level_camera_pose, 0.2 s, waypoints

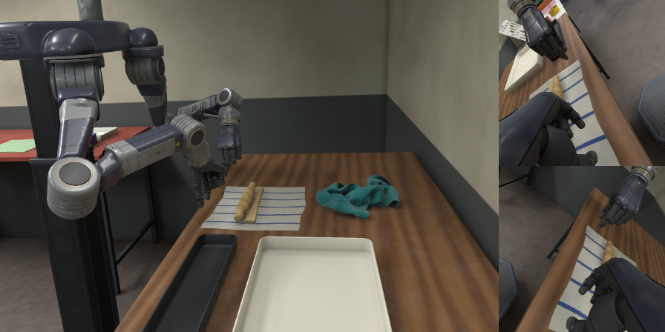R -143 427 1162, -1 100 -1, 24 1 97, 21, tips 15 21 125, 15 72 125, 7 43 74, -10 40 66, -22 39 59. L -98 428 1427, 1 100 1, 6 -1 100, 22, tips 15 -21 124, 15 -73 126, 6 -43 74, -10 -40 66, -21 -39 60. Base. Camera 1351, -2 28 96, 100 6 0
R464607541499600499524501597021t500500500i500500500m500500500r500500500l500500500 L475607607501600501506499600022t500500500i500500500m500500500r500500500l500500500 B500500500

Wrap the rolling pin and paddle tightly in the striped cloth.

R464610541499600499524501597022 L475610607500600501506499600022m500500501
